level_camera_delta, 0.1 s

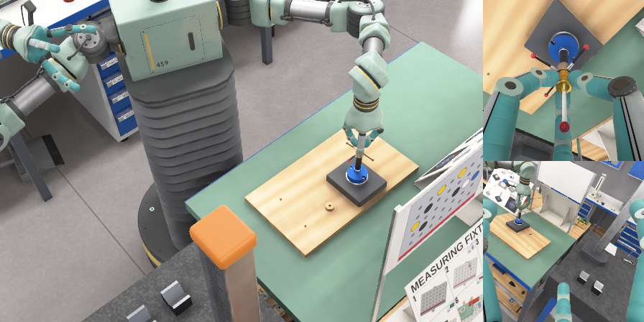R -455 887 1085, 92 7 -38, -39 17 -91, 142, tips 0 -82 147, 71 41 147, -71 41 147. L 226 1188 1028, 0 100 0, 94 0 33, 12, tips 0 15 145, 12 -6 145, -11 -7 145. Base. Camera 1370, -5 77 64, 100 7 0

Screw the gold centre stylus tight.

R500500500500500500500 L499499500500503500488t500486492i483509489m515512489 B500500500
